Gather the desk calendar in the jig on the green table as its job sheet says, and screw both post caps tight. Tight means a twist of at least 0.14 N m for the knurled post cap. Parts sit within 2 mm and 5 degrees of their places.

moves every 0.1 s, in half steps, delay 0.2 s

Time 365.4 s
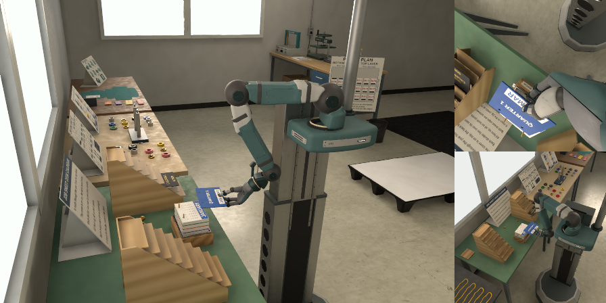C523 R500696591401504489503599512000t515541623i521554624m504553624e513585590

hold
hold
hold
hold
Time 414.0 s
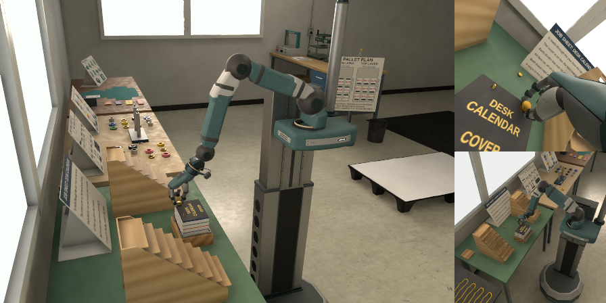C523 R457697581500600500403500475004t505533624i526558626m507545570e514562600

Ri495489496
Rt510514496i496488496
hold
Rt503499500i498502500
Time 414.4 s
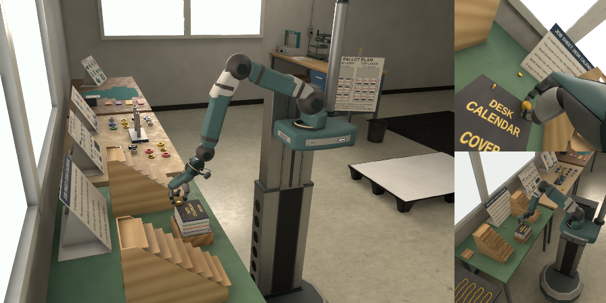C523 R456698581500600500403500475009t513530624i518562626m507545570e514562600

Rt502496499i499505500
Rt501496499
Rt496497500i505503500
Rt489501500i511499500
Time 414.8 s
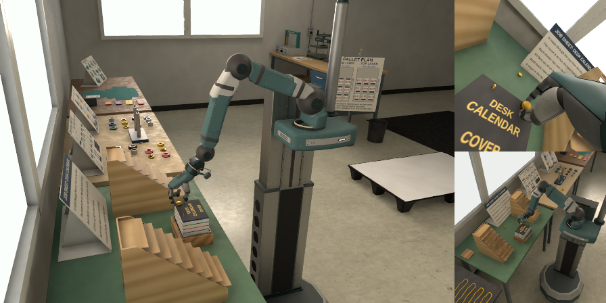C523 R457697581500600500403500475013t517527624i515566626m507545570e514562600

Rt485505500i514495500
Rt487507500i512493500
Rt495509500i504492499
Rt504511499i497489498
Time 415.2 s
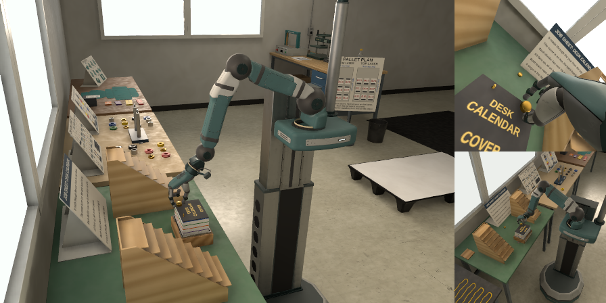C523 R457697581500600500403500475011t504528624i528564626m507545570e514562600

Rt510513498i493487496
Rt511509499i494491497
Rt511508499
Rt512508499i495492497
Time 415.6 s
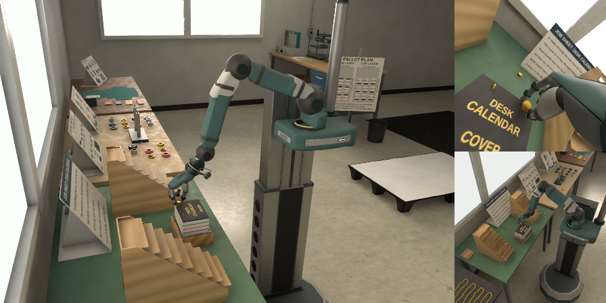C523 R457698581500600500403500475000t502535624i528556625m507545570e514562600

Rt512509497i495492496
Rt512510497i494492496
Rt512511496i494491496
Rt512512496i494490496
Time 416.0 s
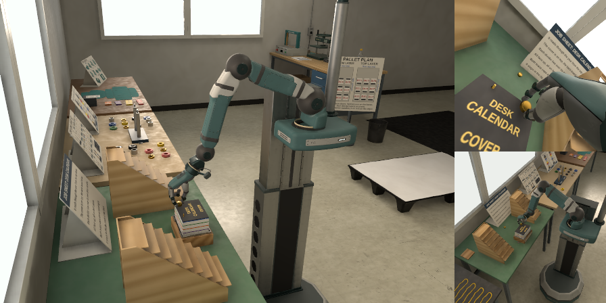C523 R457697581500600500403500475005t506532624i525559626m507545570e514562600

Rt511513496
Ri497488496
Rt504500499i497501500
Rt503497499i498504500
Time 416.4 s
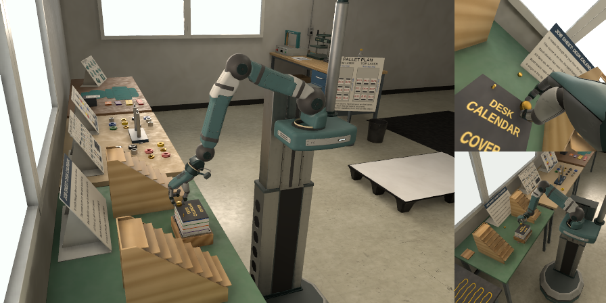C523 R456698581500600500403500475009t513530624i518562626m507545570e514563600

Rt502496499i499505500
Rt498497500i502503500
Rt491499500i508501500
Rt485504500i513496500
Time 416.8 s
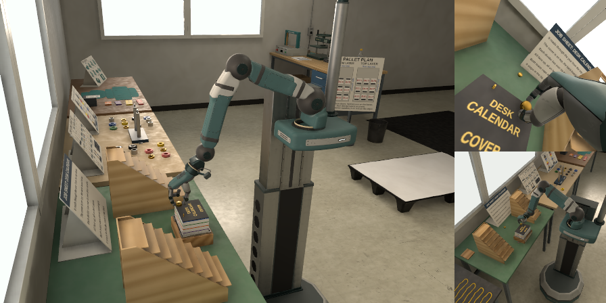C523 R457697581500600500403500475013t517527624i515566626m507545570e514562600

Rt485507500i514493500
Rt492508500i508492500
Rt501510500i500491499
Rt508512499i494488497
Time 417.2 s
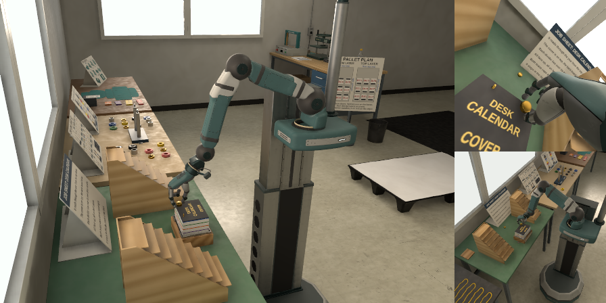C523 R457697581500600500403500475011t503529624i528564626m507545570e514562600

Rt510513498i493488496
Rt511508499i495492497
Rt512507499i495492497
Rt512508498i494492496
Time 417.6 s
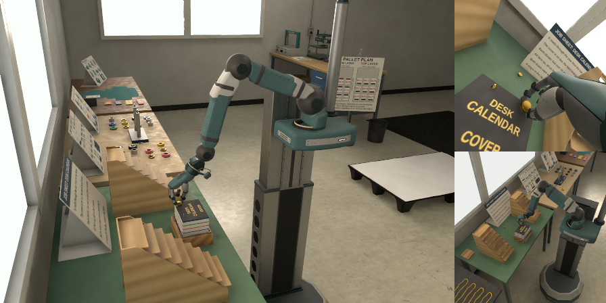C523 R457697581500600500403500475000t502535624i528556626m507545570e514562600

Rt512509497i494492496
Rt512510496i494491496
Rt512512496i495490496
Rt511513496i495489496
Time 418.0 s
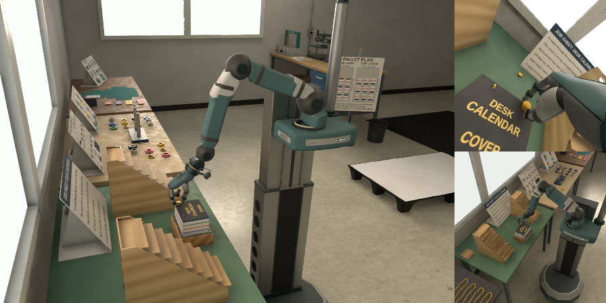C523 R457698581500600500403500475006t507531624i523560626m507545570e514562600

Rt510514496
hold
Rt503499499i498502500
Rt502496499i499505500
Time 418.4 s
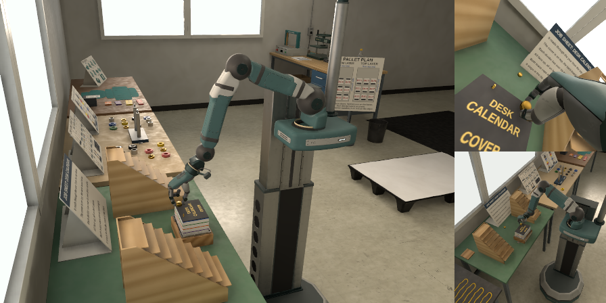C523 R456698581500600500403500475009t515530625i516563626m507545570e514563600

Rt500496500
Rt494498500i505502500
Rt488501500i512499500
Rt485506500i515495500
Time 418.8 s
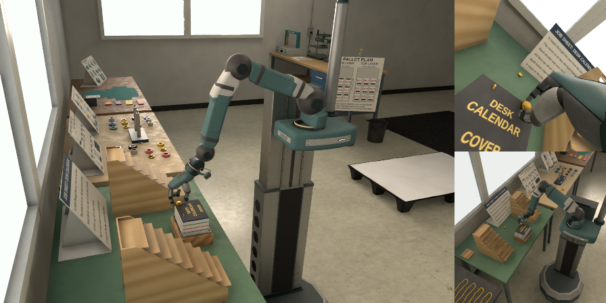C523 R457697581500600500403500475014t517527624i515566626m507545570e514562600

Rt489508500i511493500
Rt497509500i503491499
Rt505511499i495488498
Rt510513498i493487496
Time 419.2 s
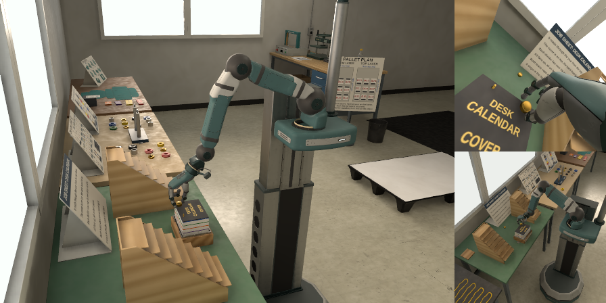C523 R457697581500600500403500475007t501532624i531562626m507545570e514562600

Rt511509499i494491497
Rt511508499i495492497
Rt512508498i495492497
Rt512509497i494492496
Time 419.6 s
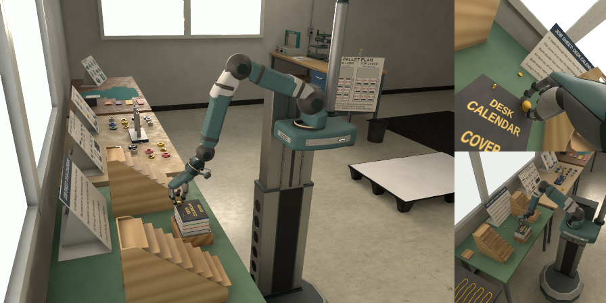C523 R457697581500600500403500475002t503534624i527557626m507545570e514562600

Rt512510497i494492496
Rt512511496i494491496
Rt511512496i495489496
Rt511513496i496488496
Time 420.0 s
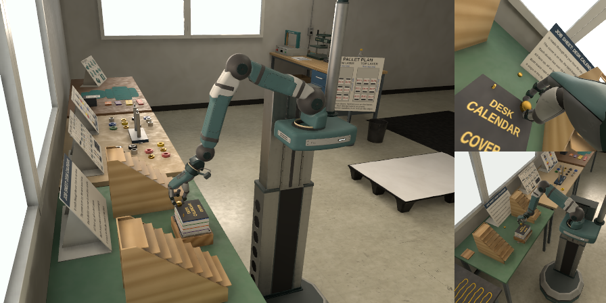C523 R457698581500600500403500475006t508531624i523560626m507545570e514562600

hold
Rt504500500i498502500
Rt502497499i498504500
Rt501496499i499505500
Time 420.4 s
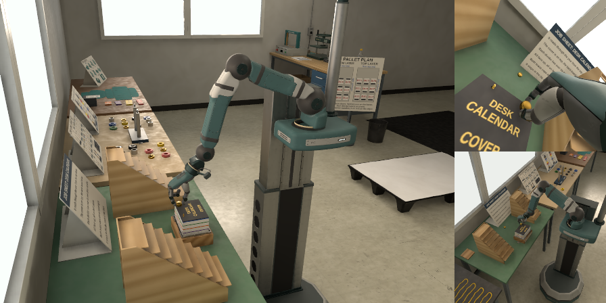C523 R456698581500600500403500475009t516529625i516563626m507545570e514563600

Rt497497499i503503499
Rt490500500i509500500
Rt485504500i514496500
Rt486507500i513493500
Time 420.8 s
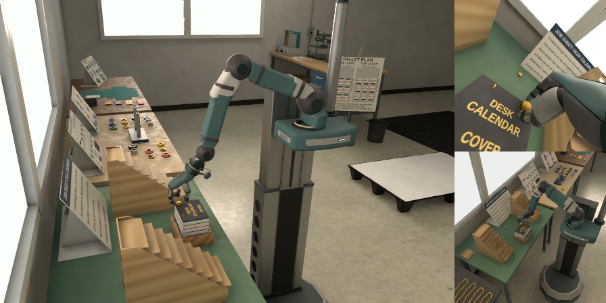C523 R457698581500600500403500475015t515526624i517567626m507545570e514562600

Rt493508500i506492499
Rt503511499i498490498
Rt509513499i493487497
Rt512509499
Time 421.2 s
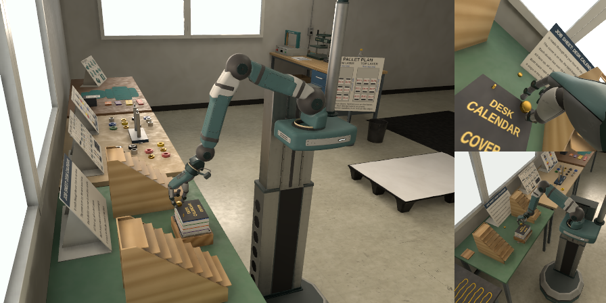C523 R457697581500600500403500475005t501533624i531560625m507545570e514562600

Ri495492497
Ri495492497
Rt511509498i494492497
Rt512510497i494492496
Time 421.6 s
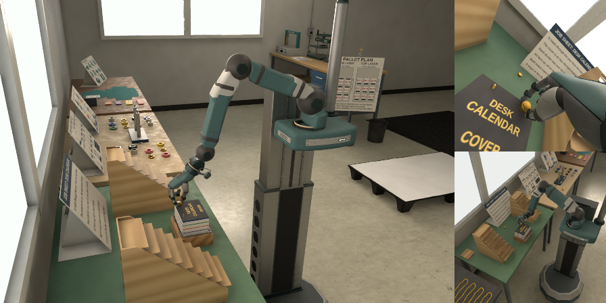C523 R457697581500600500403500475002t504534624i528557626m507545570e514562600

Rt512511496i494491496
R500502500t512512496i495490496
Rt511513496i495489496
Rt510514496
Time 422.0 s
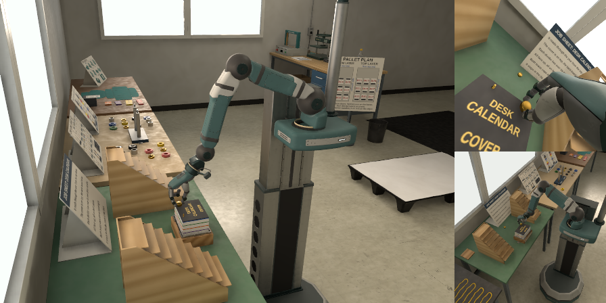C523 R457697581500600500403500475007t508531624i522561626m507545570e514562600

Rt505500499i497501500
Rt503498499i499503500
Rt502496499i499505500
Rt499497500i501504500
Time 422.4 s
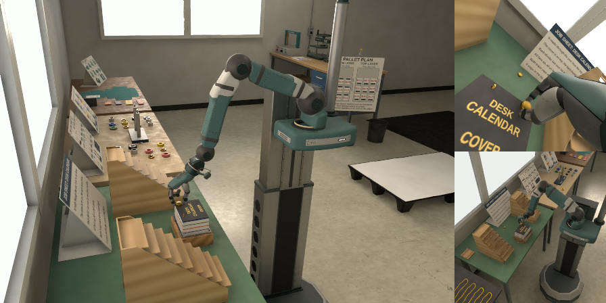C523 R456698581500600500403500475011t516528624i515564626m507545570e514563600

Rt493499500i507502500
Rt486503500i512497500
Rt485507500i514493500
Rt490508500i509492500
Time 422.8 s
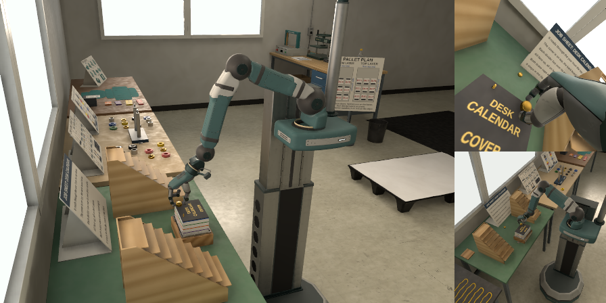C523 R457698581500600500403500475015t513526624i520567626m507545570e514563600

Rt499509500i501491499
Rt507512499i495488497
Rt510513498i493487496
Rt512508499i495492497
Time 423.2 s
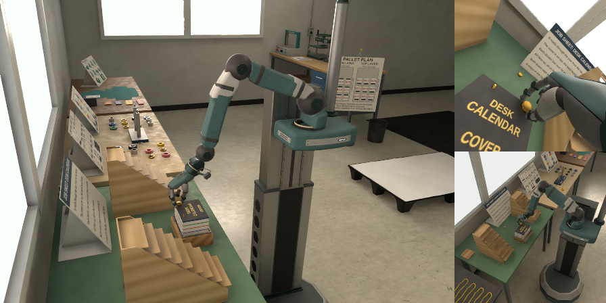C523 R457698581500600500403500475002t501534624i529557626m507545570e514563600

Ri495492497
Rt512508498i495492496
Rt512509497i494492496
Rt512510497i493492496
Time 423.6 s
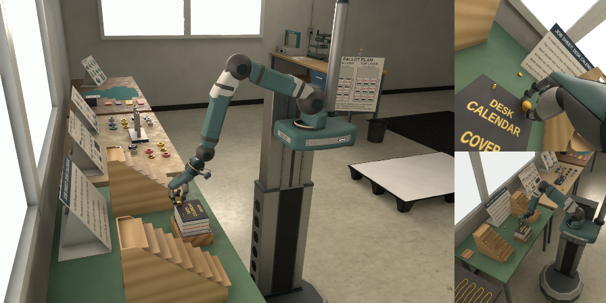C523 R457698581500600500403500475003t504533625i527557626m507545570e514563600

Rt512511496
Rt511513496i495489496
Rt510514495
Ri498488496
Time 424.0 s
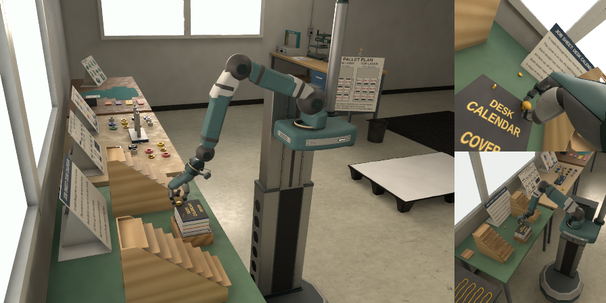C523 R456698581500600500403500475008t511530624i520561626m507545570e514563600

Rt504499500i498502500
Rt503496500i498505500
Rt501496500i499505500
Rt495498500i504503500
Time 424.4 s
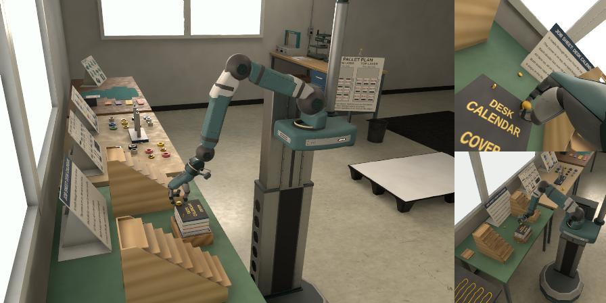C523 R456698581500600500403500475010t516529624i516563626m507545570e514563600

Rt489501500i511499500
Rt485505500i514495500
Rt487507500i512493500
Rt495509499i504492499
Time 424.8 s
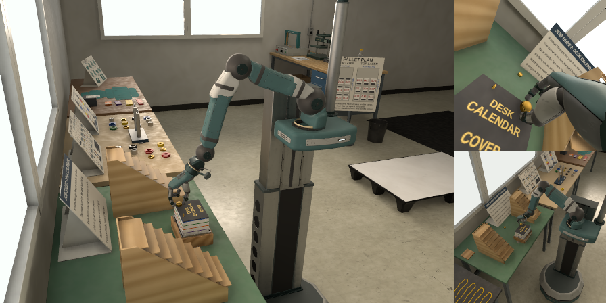C523 R456698581500600500403500475015t512526624i520567626m507545570e514563600

Rt504511499i497489498
Rt510513498i493487496
R500500500t512509499
Ri495492497
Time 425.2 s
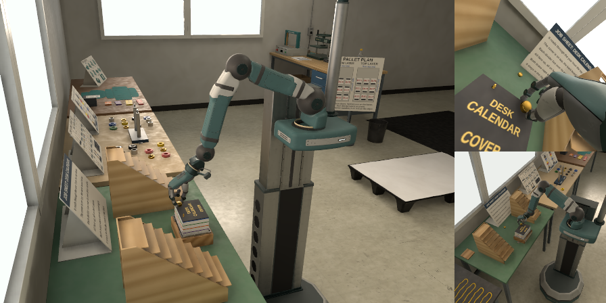C523 R457698581500600500403500475001t502534624i529556625m507545570e514563600

Rt512508498i495492497
Rt512509498i494492497
Rt512510497i494492496
Rt512511496i494491496
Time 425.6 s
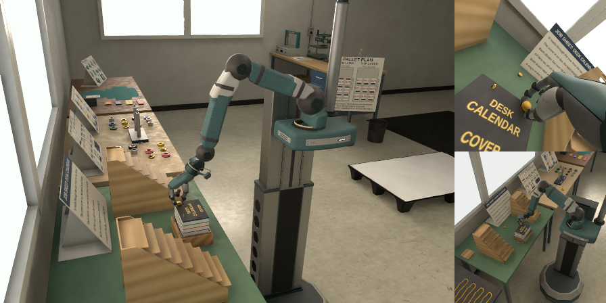C523 R457698581500600500403500475004t505533624i526558626m507545570e514563600

Rt512512496i495490496
Rt511513496i495489496
hold
Rt504500499i497501500
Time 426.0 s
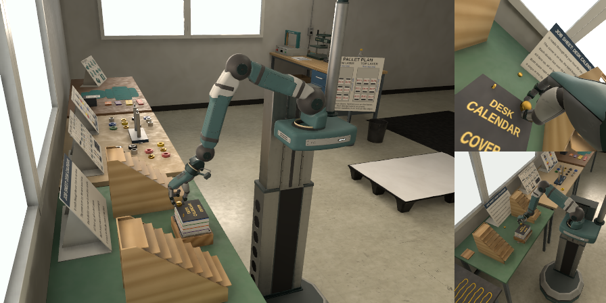C523 R456698581500600500403500475009t512530624i519562626m507545570e514563600

Rt502497499i499504500
Rt502496499i499505500
Rt498497500i502503500
Rt491499500i508501500
